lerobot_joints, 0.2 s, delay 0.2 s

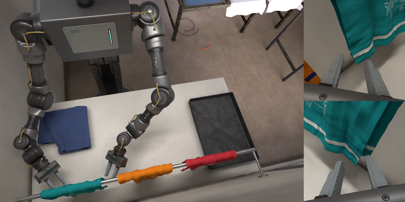R joints 23 11 22 60 -54 -16 -33, 687 -297 958, 81 48 -34, 59 -67 46, 38. L joints 62 7 -118 63 22 -28 59, 691 -42 972, 79 -50 -36, -62 -64 -45, 38. Torso joints 925. Base. Camera 774 88 2089, -38 14 -91, 20 98 7
{"right_j1.pos": 23.4, "right_j2.pos": 10.7, "right_j3.pos": 21.7, "right_j4.pos": 59.7, "right_j5.pos": -53.8, "right_j6.pos": -16.3, "right_j7.pos": -32.9, "right_grip.pos": 35, "left_j1.pos": 62.2, "left_j2.pos": 7.3, "left_j3.pos": -117.7, "left_j4.pos": 62.9, "left_j5.pos": 21.9, "left_j6.pos": -28.1, "left_j7.pos": 58.8, "left_grip.pos": 34, "t1.pos": 925.3, "forward.pos": 0.0, "left.pos": 0.0, "turn_left.pos": 0.0}

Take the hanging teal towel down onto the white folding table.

{"right_j1.pos": 24.9, "right_j2.pos": 10.0, "right_j3.pos": 20.4, "right_j4.pos": 56.8, "right_j5.pos": -51.7, "right_j6.pos": -15.6, "right_j7.pos": -34.6, "right_grip.pos": 35, "left_j1.pos": 61.4, "left_j2.pos": 4.9, "left_j3.pos": -116.8, "left_j4.pos": 57.9, "left_j5.pos": 20.5, "left_j6.pos": -25.7, "left_j7.pos": 59.8, "left_grip.pos": 34, "t1.pos": 925.3, "forward.pos": 0.1, "left.pos": 0.0, "turn_left.pos": 0.0}
